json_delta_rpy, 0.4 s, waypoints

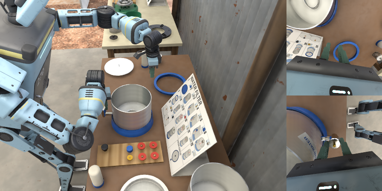R 332 -10 115, 0 0 -100, -99 -14 0, 36. L 607 131 222, 0 1 -100, -5 100 1, 26. Base. Camera 517 -806 962, 3 72 -69, 100 -5 -1

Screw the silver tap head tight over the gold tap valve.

{"right": {"position": {"x": 0.0, "y": 0.0, "z": 2.0}, "rotation": {"roll": 0.0, "pitch": -0.1, "yaw": 0.1}, "grip": 0.47}, "left": {"position": {"x": -0.1, "y": -0.1, "z": 0.0}}}
